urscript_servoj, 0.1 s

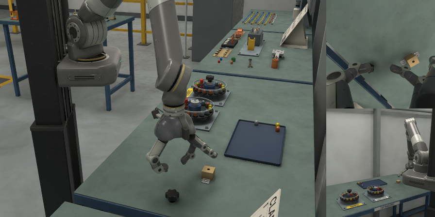R joints 37 42 -21 110 18 40 -120, 363 -411 79, 3 2 -100, 85 52 3, 47, tips 0 -36 158, 30 124 157, 0 34 160, -30 123 158. Torso joints 873. Base. Camera 316 -1314 666, 1 91 -41, 100 -2 0
servoj([0.6528, 0.7245, -0.3673, 1.9144, 0.3214, 0.6969, -2.0857])
rq_move(177)
set_thumb([0.000, -0.036, 0.158])
set_index([0.030, 0.124, 0.157])
set_middle([0.000, 0.034, 0.160])
set_ring([-0.030, 0.123, 0.158])
set_torso([0.873])
set_base([0.000, 0.000, 0.0000])

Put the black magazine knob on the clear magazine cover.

servoj([0.7133, 0.7900, -0.3777, 1.8117, 0.3326, 0.7378, -2.1130])
rq_move(175)
set_ring([-0.030, 0.126, 0.156])
